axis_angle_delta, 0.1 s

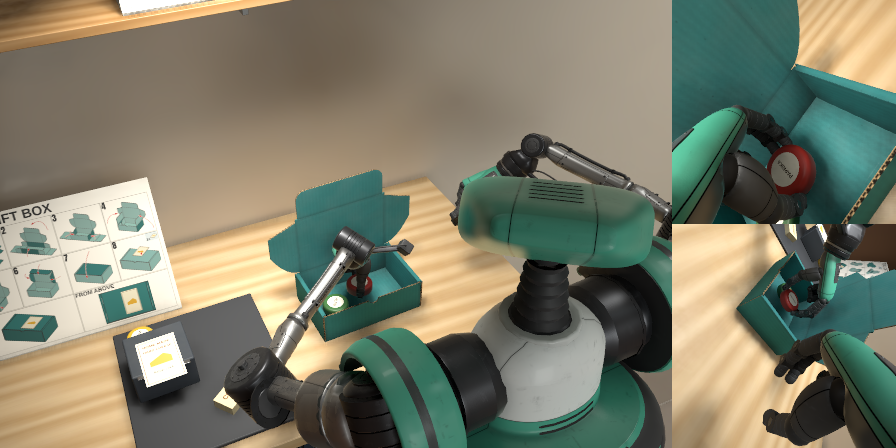R 530 -276 1004, 34 0 -94, 0 100 0, 36, tips 15 21 125, 23 72 125, 6 73 125, -10 40 66, -22 39 60. L 551 -5 917, 1 0 -100, -91 41 -1, 49, tips 14 -15 124, 24 -78 126, 6 -78 125, -10 -42 56, -22 -42 51. Base. Camera -410 470 1912, 72 -32 -61, -43 -90 -4

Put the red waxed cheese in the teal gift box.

right position: 0.0 0.0 0.0; gripper: 3.7; thumb: 0.0 0.0 0.0; index: 0.0 0.0 0.0; middle: 0.0 0.0 0.0; ring: 0.0 0.0 0.0; little: 0.0 0.0 0.0
left position: 0.0 0.0 -3.0; rotation: -0.37 -0.93 -0.06 0.2; gripper: 3.4; thumb: 0.1 -1.6 -0.2; index: -0.1 0.9 -0.1; middle: 0.0 0.8 -0.1; ring: 0.0 0.0 0.0; little: 0.0 0.0 0.0
